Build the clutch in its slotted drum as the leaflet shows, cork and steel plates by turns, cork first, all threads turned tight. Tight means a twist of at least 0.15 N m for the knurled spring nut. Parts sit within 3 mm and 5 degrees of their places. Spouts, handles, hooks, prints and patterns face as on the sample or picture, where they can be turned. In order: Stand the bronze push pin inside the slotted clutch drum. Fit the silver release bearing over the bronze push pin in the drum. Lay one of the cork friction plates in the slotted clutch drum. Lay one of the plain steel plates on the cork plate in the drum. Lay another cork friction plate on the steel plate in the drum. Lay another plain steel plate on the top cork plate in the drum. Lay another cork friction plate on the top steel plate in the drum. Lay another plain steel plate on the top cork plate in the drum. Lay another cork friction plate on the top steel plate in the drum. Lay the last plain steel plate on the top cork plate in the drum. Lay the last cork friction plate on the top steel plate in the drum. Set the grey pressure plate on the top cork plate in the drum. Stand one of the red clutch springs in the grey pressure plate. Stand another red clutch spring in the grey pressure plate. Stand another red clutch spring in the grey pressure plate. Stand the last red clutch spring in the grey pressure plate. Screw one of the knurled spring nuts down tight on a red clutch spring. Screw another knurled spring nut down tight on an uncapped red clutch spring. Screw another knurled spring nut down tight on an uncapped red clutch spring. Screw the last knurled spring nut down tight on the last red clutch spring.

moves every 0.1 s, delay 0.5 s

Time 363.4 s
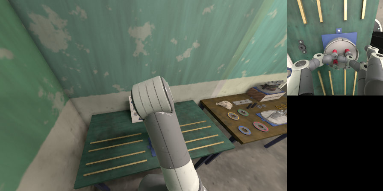C539 R535691356500600500510500401013t500479659i530599675m500516661r470599675e504544303

R500500501500449500500i500513490r500513490
R500500500500450501500i500508494r500508494
R500500500500450501500
R500500500500449500500i500502498r500503498
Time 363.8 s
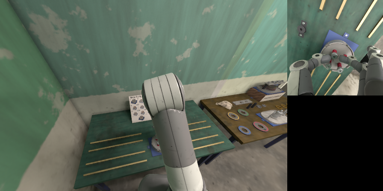C539 R535691356500600500567500425022t500476659i530607670m500521661r470607670e510541304

R500499500500449500500i500501499
R500500501500450500500i500503497
R500500501500450500500r500501499
R499500500499449500500
